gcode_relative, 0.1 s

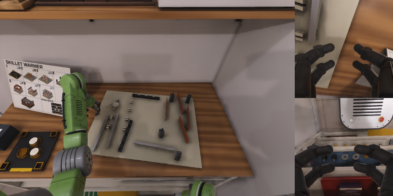R 173 -190 768, 1 0 -100, 0 100 0, 34, tips 19 -25 130, 18 25 131, -18 25 131, -18 -25 130. L 566 314 951, 13 3 -99, -17 99 1, 34, tips 19 25 146, 18 -25 147, -18 -26 147, -18 26 147. Base. Head 0 49. Camera 109 0 1592, 66 0 -75, 0 -100 0

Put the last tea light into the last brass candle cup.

T2 G91 G1 X14.6 Y-18.2 Z-0.1 A-0.1 B1.3 C-2.5 S35.0
